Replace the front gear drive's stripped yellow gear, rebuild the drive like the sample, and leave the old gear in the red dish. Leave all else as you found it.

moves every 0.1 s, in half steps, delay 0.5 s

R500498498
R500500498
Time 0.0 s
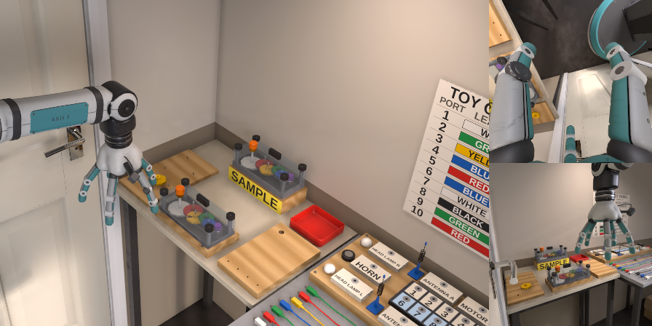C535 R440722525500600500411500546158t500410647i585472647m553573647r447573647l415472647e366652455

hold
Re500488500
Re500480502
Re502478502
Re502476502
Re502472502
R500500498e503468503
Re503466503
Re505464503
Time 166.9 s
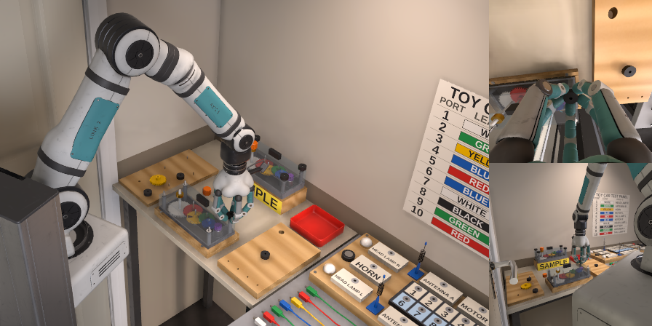C535 R506760557500600500478500402020t500483647i517495647m511516647r489515646l483494646e449623516

R500496498500400500500
R500496498500398500500
R500498498502398500500
R500498498502400500500
R500496498500400500500i485502492r509491493
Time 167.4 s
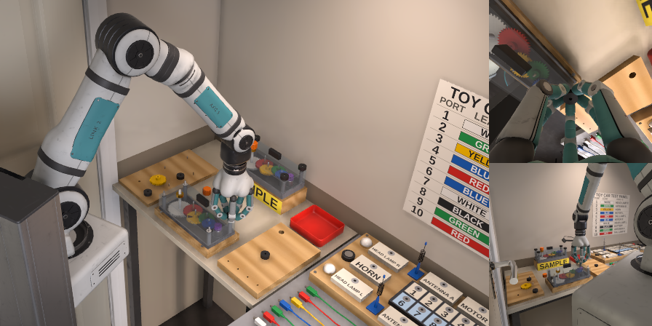C535 R506760557500600500574500433019t500483646i516496646m510515646r489514645l484494646e449623516

R500496498500398500500
R500498500500398500500
R500496500500400500500
R500496500500400500500
R500498500500400498500
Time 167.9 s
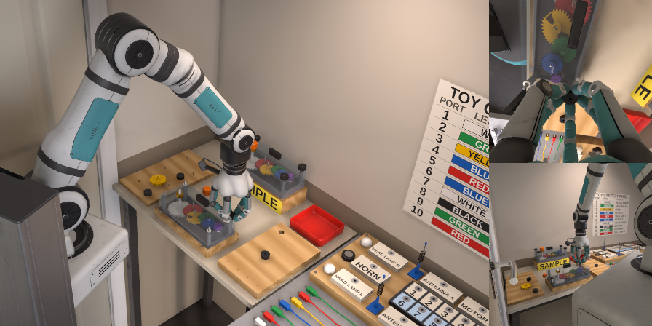C535 R506760556500600500597500523019t500484646i516496646m511515646r489514645l484494646e449623516

R500496500500398498500i485502492r508491494l512508493
R500496500500398500500
R500496500500400500500
R500496500502400500500
R500496500502400500500
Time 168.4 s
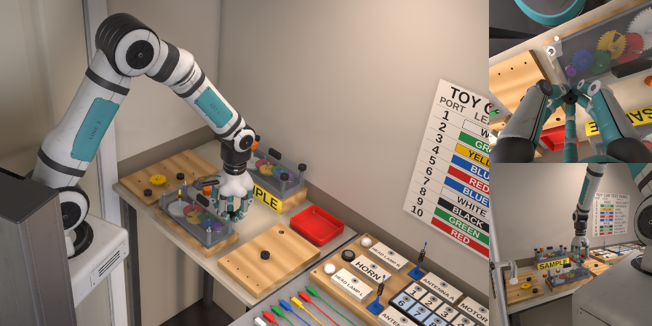C535 R506760556500600500536500593019t500483646i516495646m511514646r490514645l484494646e449623516

R500496500500400500500
R500496500500398500500
R498496500500398500500
R498496498500400500500
R498496498502400500500
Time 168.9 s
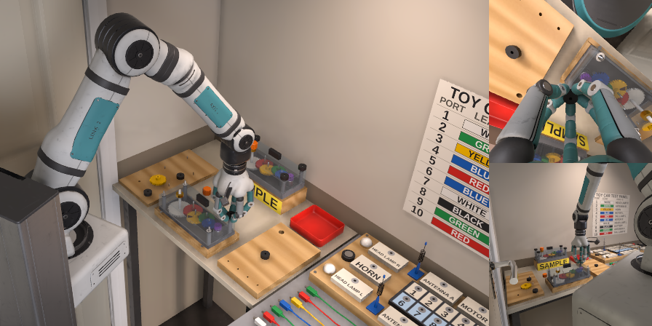C535 R506759556500600500444500583019t500483646i516495646m511514646r490514645l483495646e449623516

R500498498502398500500
R500498498500408500500
R498496498500446500500
hold
hold
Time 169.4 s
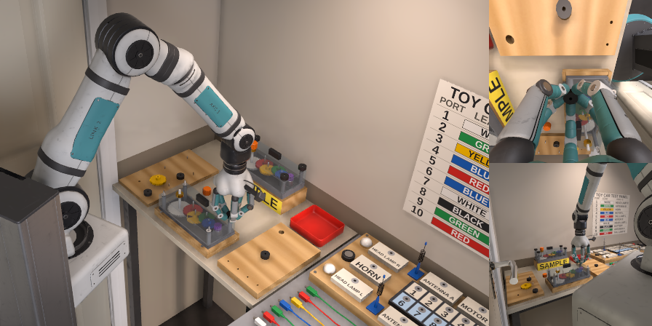C535 R506759557500600500400500501019t500483646i516495646m511514646r490515645l483495646e449623516

R500498498
hold
hold
R500496498
hold
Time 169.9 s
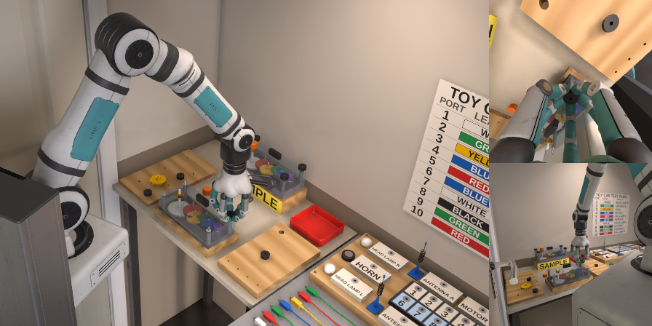C535 R506759557500600500409500459019t500483646i516495646m511514646r490515646l483495646e449623516

Rt500509496i488501494m492489493r506492495l510506494
Rt500507496i490500495m493491494r505494496l508506495
hold
Rt500507496l508505495
Rt500503499i495500498m497495498r502497499l504502498
R500496498500502500500t500500501i500501500m500499500r500499500l501500500
R500496498500506500500i501500500m501500500r500501500l499500500
R500498498500508500500t500499499m500500499
R500498498500534500500t500499499i500499499m500500499r500501499l499500499
R500498498500572500500t500498499i501499499m501501499r499501499l499500499
R500498498500594498500t500494500i505498500m503504500r496504500l495498500
R500498498500600498500r495504500
R498498498500600500500m502503500
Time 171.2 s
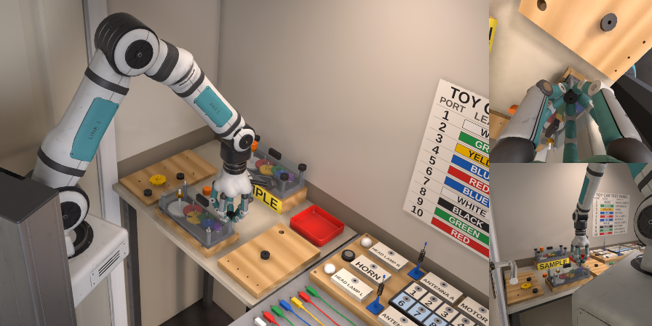C535 R506759556500600500408500462022t500482648i518495647m512516647r489516646l482494647e449623516

R498498498500600500500t500499500m500501500r499501501
R500498498500602500500i501500500r501499501
R500498498500602500500i501500500
R500498498500600500500
R500498498500600500500
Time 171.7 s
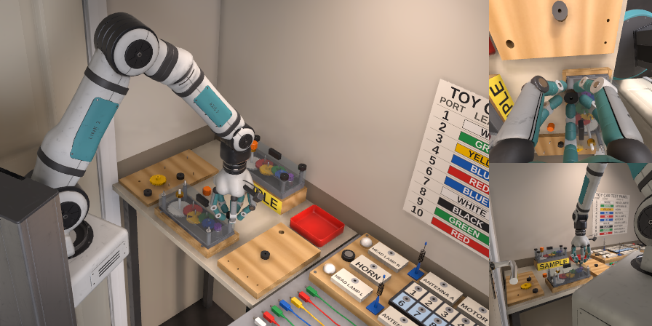C535 R506759556500600500406501535033t500476647i522493646m515519647r485520646l478493646e449623516

R500498498502600500500
R498498498502602500500
R498498498500602500500
R500498498500600500500
R500498498500600500500
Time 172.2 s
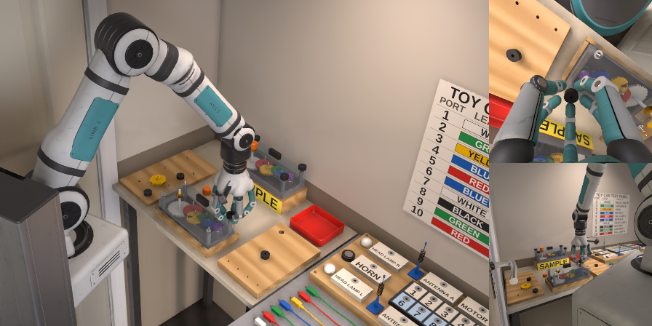C535 R506759556500600499475501597033t500475647i523493647m514520647r486520647l477493646e449623516

R500498498500602500500
R500498498500600500500
R500498498500600500500
R500498498500602500500
R498498498502602500500
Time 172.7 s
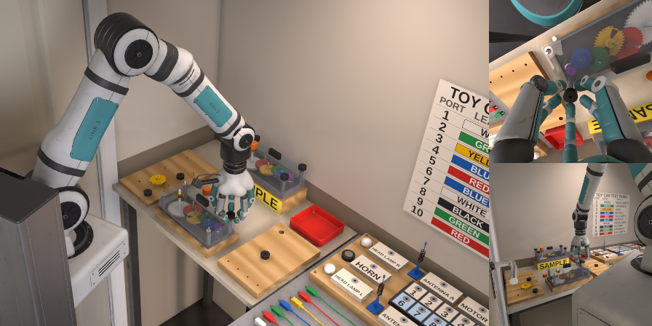C535 R506759556500600500566500575033t500475647i523493647m514520647r486520647l477493646e449623516

R498498498502600500500
R500496498500574500500
R500498498500532500500
hold
R500498498500500500500
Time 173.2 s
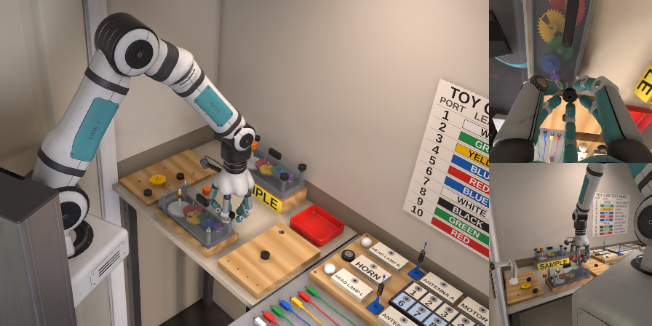C535 R506759557500600500598500479033t500475647i523493647m514520647r486520647l477493646e449623515

hold
Rt500501500r501499500
R498500498500498500500t500504500i496501500m498497500r503496500l503501500
R498500498500496500500t500505500i495502500m497496500l504501500
R500500498500494500500t500505500m497496500r503495500
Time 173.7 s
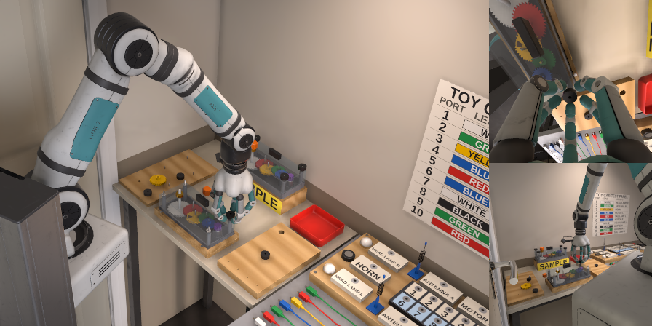C535 R506759556500600500585500447033t500475647i523493647m514520647r486520647l477493646e449623515

R500500498500492500500t500505500i495502500m497496500r503496500l504501500
R499500496500490500500t500501500i496501500m497496500l504501501
R499500496500486500500r501499499l504501500
R500500498502460500500t500505497i495501497m497496497r504495496l504501497
R500500498502426500500t500510495i490503494m494492494r507491494l508504494
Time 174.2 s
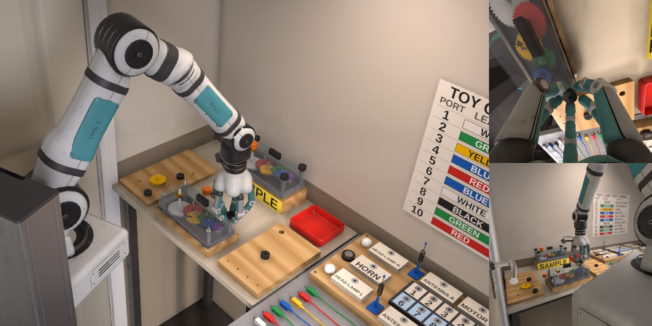C535 R506759557500600500587500450024t500480647i519494647m512517647r488516647l480493646e449623516

R500500498500406500500t500513493i485504491m492487491r510487491l513506491
R500498498500400500500
R500498498500398500500t500512494l512505493
R500496498500398500500
R500496498500400500500r509488492
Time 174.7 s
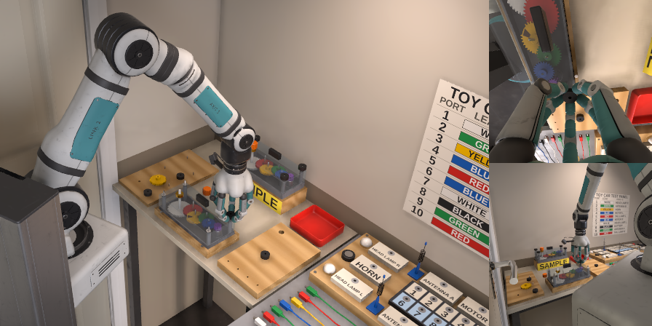C535 R506759557500600500598500482020t500481647i517495646m510514646r490514646l482493646e449623515

R500498498500400500500
R500498498500398500500l511506494
R500496498500398500500
R500496498502400500500
R500498498502400500500
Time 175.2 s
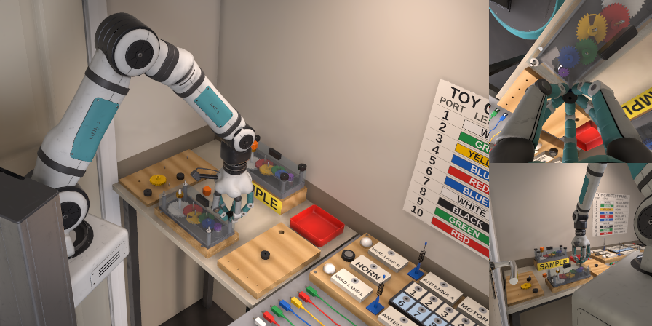C535 R506759556499600500571501570019t500482646i516495646m510514646r490513646l483494645e449623516

R500498498500400498500
R500496498500398498500
R500498498500398500500
R500498498500400500500
R500498500500400500500i485502492m493487492
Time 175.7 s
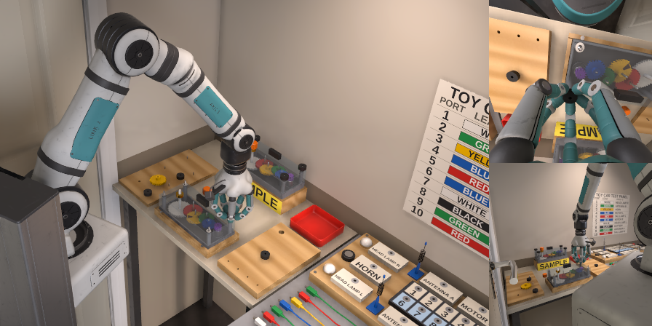C535 R506759556499600500483500599019t500482646i516496646m510514646r490513646l483494645e449623515

R500498500500400500500
R500498498500400500500
R500498498500398500500
R500498498500404500500
R500496498502438500500i486504492r507487493
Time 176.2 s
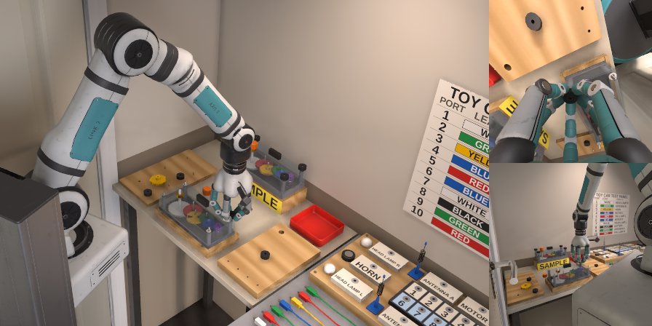C535 R506759556500600500409500542019t500482646i516495646m510514646r491514646l483494645e449623516

R500492498502478500500
R500490498
R498492498
R498494498500500500500
Ri486505492r507486492l511503494
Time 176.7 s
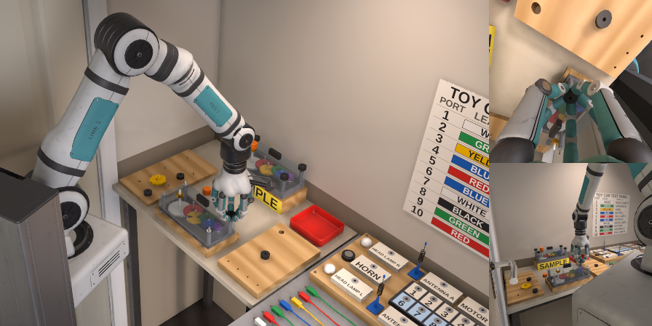C535 R506759556500600500407500462019t500482646i516494646m510514646r491514646l483495645e449623516

hold
R500498498
R500496498
R501484496500502500500
R505470493500506500500
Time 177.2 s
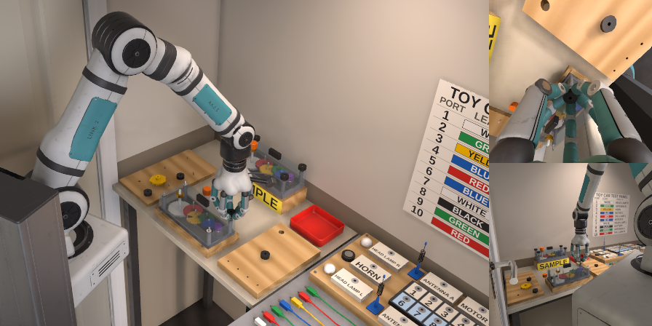C535 R506757557500600500409500458019t500482647i516495646m510514646r491514647l483495645e448622515

R518470480500532500500
R533478466500562500500
R543490455500584500500
R547500453500596500500
R546506451500600500500i486503492m493487492l511506494
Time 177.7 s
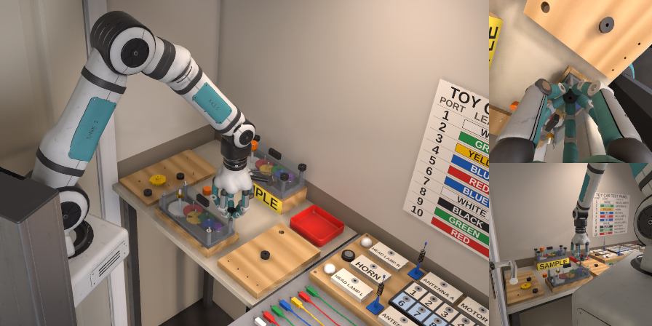C535 R507754556500600500408500460019t500482647i516495646m510514646r490513647l483494646e446621513

R546510451500600500500
R546514451498600500500
R547518453498600500500
R545522453500600498500
R541526456500600498500
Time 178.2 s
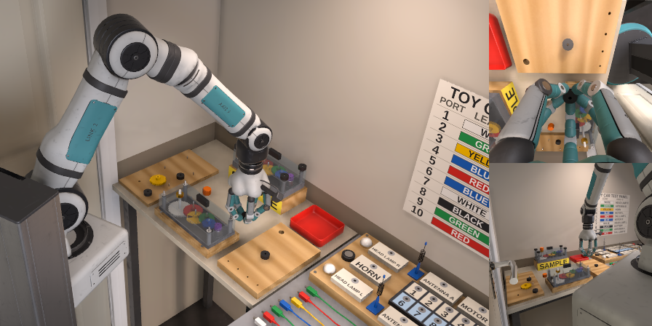C535 R518752545500600500407500537019t500482647i516495646m510514646r490513647l483494646e451622509

R538532459500600500500
R536538461500598500500
R530546469500592498500
R521552477498580498500
R511546487500548498500
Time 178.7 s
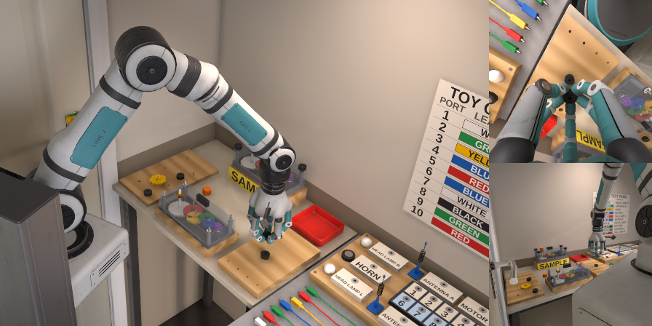C535 R531758532500600500478500597019t500482647i516495646m510514646r490513647l483494646e460627507

R501534494500518500500
R498516498
hold
R498498498
Ri486504492r507487492l511504494
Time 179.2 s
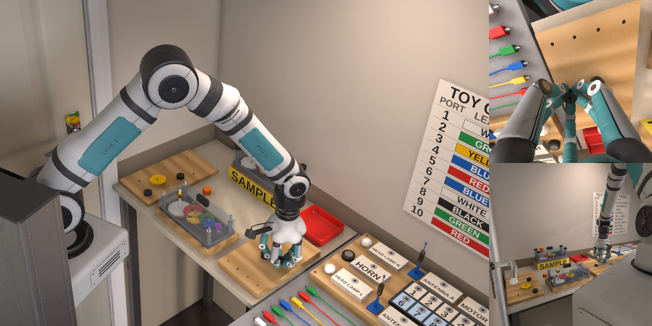C535 R539770525499600500549501587019t500482647i516495646m510514646r490513647l483494646e469634506

hold
hold
R498498500
R496500501
hold
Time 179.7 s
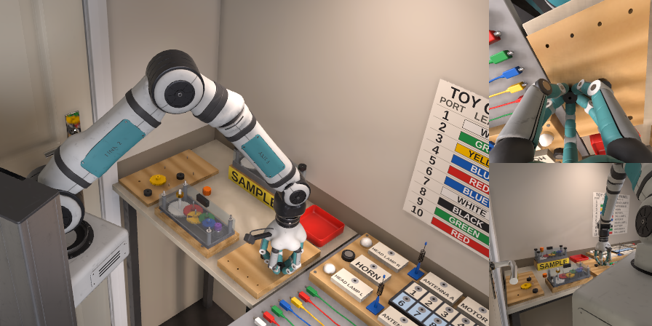C535 R539773525499600500552501585019t500482647i516495646m510514646r490514647l483494646e472636506

hold
hold
Rt500507497i492502496m496492496r504493496l506503497
R498498498t500501500i499500500m500499500r500499500l501500500
Rt500499500i501500500m500501500r500501500l499500500
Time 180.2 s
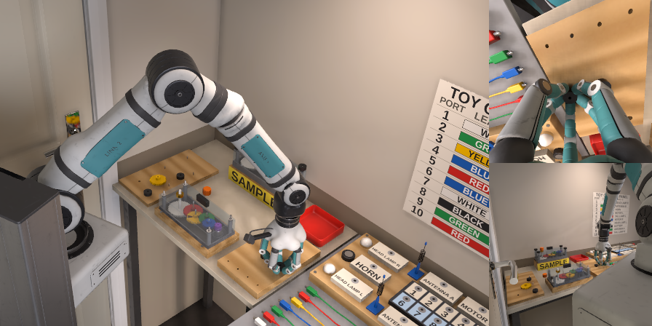C535 R539773525499600500552501585019t500482647i516495646m510514646r490513646l483494646e472636506

Rm500501500
Rt500499499i501500499m501500499r499500499l499500499
Rm501500499r499501499
Rt500496500i504498500m503503500r497503500l496499500
Rt500491500i508497500m506508500r494509500l492498500
Rt500486500i511496501m507509501r493510501l489497501
Rt500483499i512496500m507510500r493510500l488496501
Rt500490500i511496500m506509500r494509500l489497501
Rt500497500r495507500l494498500
Rr497504500l497499500
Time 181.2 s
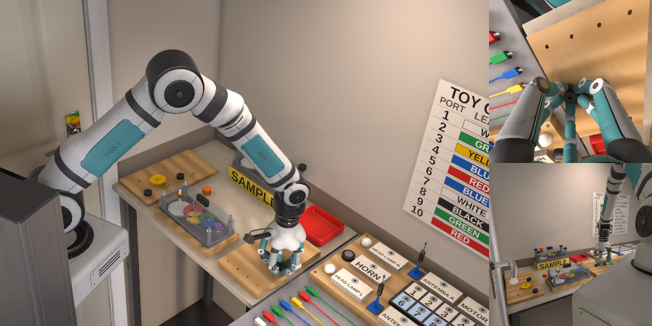C535 R539774525499600500552501585030t500476647i521493646m514518646r487518646l478493646e472636506

Rr499501500
hold
hold
R498488500
R496468501
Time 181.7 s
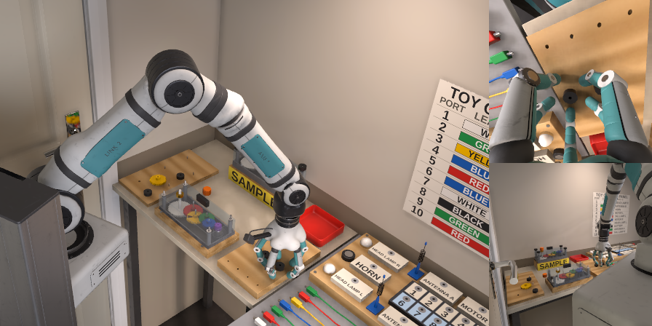C535 R539774525499600500552501585058t500462646i534489646m521529646r479529646l465489647e472636506

R487448507500492498500
R472432523500474498500
R454430541500460500500
R437440555500450502500
R426454564500444502500
R423464568500444500500
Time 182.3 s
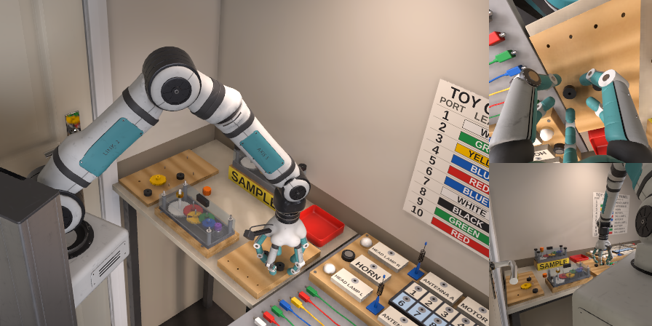C535 R538769525500600500551500586058t500463646i535488646m522530646r478530646l465489647e470635506

R422472571500444500500
R422478571500444502500
R420484571500444502500
R420490571502444502500
R419496569502446502500
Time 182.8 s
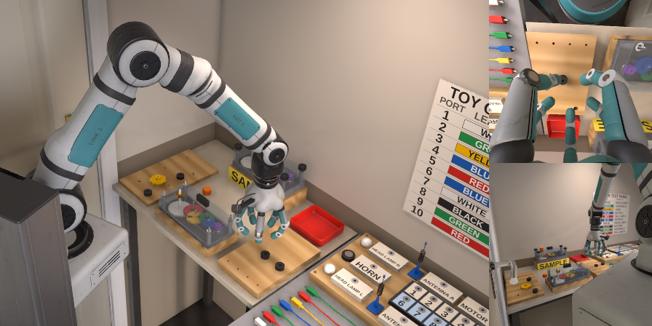C535 R521753541500600499505501600058t500463646i536488646m522530646r478530646l465489647e452622508

R421504569500446502500
R432514560500454500500
R452528543502470500500
R473536525502486502500
R488538509
